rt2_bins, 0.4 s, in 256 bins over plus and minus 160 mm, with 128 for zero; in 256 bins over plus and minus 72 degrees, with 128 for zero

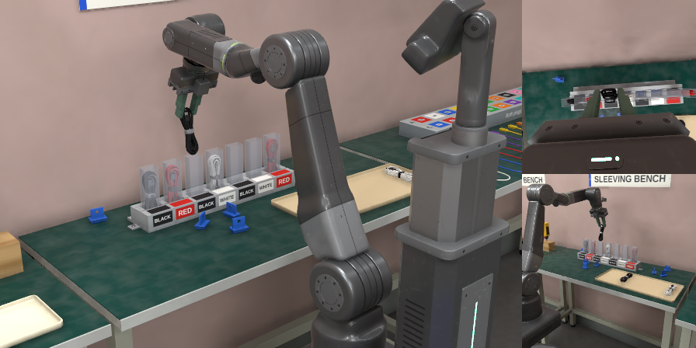R 677 -53 253, 41 -1 -91, 2 -100 2, 31. Base. Camera -789 907 739, 73 -59 -35, -63 -77 -1

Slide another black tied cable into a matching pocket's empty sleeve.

0 126 127 122 128 122 128 203 128 128 128
